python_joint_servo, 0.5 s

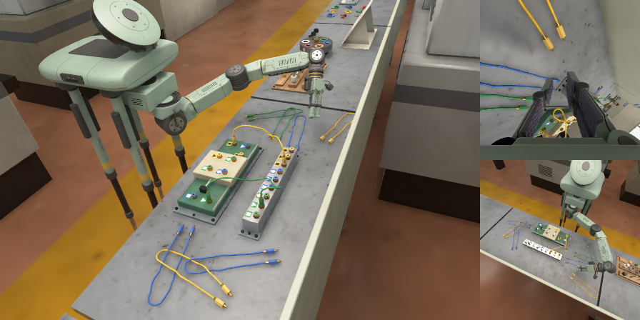R joints -62 104 90 44 41 101 -30, 780 281 121, 13 -61 -78, 60 -58 56, 24. Torso joints 591. Base. Camera 1081 -939 893, -38 68 -63, 90 42 -9
arm.servo_j([-1.085, 1.810, 1.575, 0.766, 0.709, 1.761, -0.517])
arm.gripper.move(0.024)
torso.move(0.591)
base.move(0.000, 0.000, 0.000)

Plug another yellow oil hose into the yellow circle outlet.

arm.servo_j([-0.942, 1.800, 1.676, 0.576, 0.735, 1.781, -0.810])
